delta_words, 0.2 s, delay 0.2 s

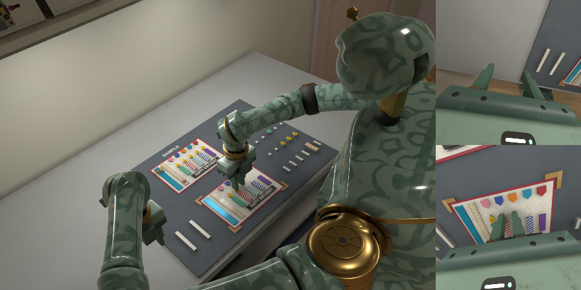R -12 864 775, 0 100 0, 72 0 69, 16. L -228 784 512, 0 100 0, 72 0 69, 60. Base. Camera 893, -6 67 74, 100 8 0

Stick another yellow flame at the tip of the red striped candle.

R right 1 down 8 away 1 tipaway 0 L right 0 B500500500
